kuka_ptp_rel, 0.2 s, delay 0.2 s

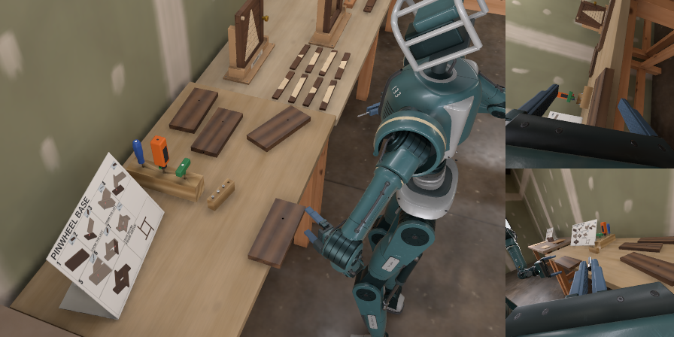R joints -59 11 27 126 -50 62 -109, 216 -235 997, 70 71 0, 71 -70 0, 8. L joints 33 57 -121 95 -102 -75 -118, 299 218 848, 83 -56 -1, -2 -2 -100, 110. Torso joints 495. Base. Camera 26 1328 2240, 27 -65 -71, -93 -37 -2

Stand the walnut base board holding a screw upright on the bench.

R: GRIP(0.2)
L: PTP_REL {A1 -0.24, A2 -0.31, A3 0.09, A4 -0.61, A5 0.03, A6 -0.07, A7 0.02}
